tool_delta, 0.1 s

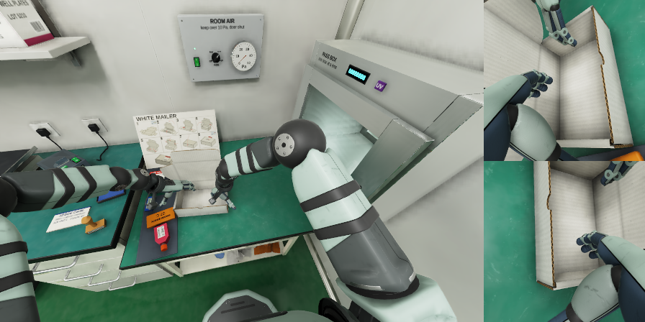R -72 609 345, 30 91 -28, -67 41 62, 81, tips 13 -31 89, 18 110 89, 4 110 91, -11 111 87. L -265 595 360, -8 99 -6, -76 -10 -64, 81, tips 12 31 89, 18 -110 90, 3 -111 91, -11 -111 88. Base. Camera 1491, 0 72 70, 100 0 0

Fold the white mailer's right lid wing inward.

R488525530500500500500t500500500i500500500m500500500r501501500 L500499500t500500500i500500500m500500500r500501500 B500500500
